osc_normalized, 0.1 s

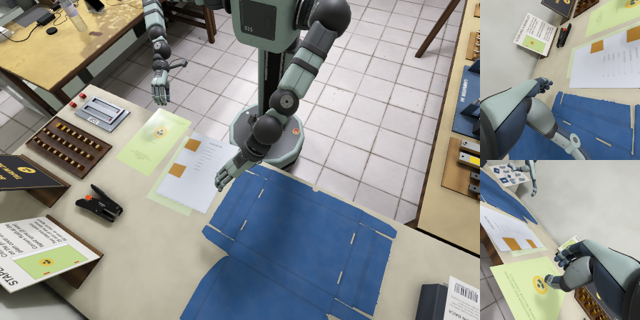R 483 -228 904, 45 28 -85, 78 33 53, 28, tips 13 19 104, 18 61 105, 3 60 105, -10 60 102. L 651 202 957, -7 5 -100, -82 57 8, 81, tips 13 31 89, 18 -110 90, 3 -111 91, -11 -111 88. Base. Camera 901 390 1606, -39 -28 -87, -48 87 -6

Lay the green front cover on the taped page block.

[-0.017, -0.014, -0.042, 0.065, -0.079, -0.002, 0.38, -0.006, -0.038, 0.008, 0.000, 0.007, 0.008, 0.000, 0.001, 0.008, 0.000, 0.000, 0.000, 0.000, 0.000, 0.000, 0.000, 0.000, 0.000, -1.00, 0.000, 0.000, 0.000, 0.000, 0.000, 0.000, 0.000, 0.000, 0.000, 0.000, 0.000, 0.000, 0.000, 0.000, 0.000]
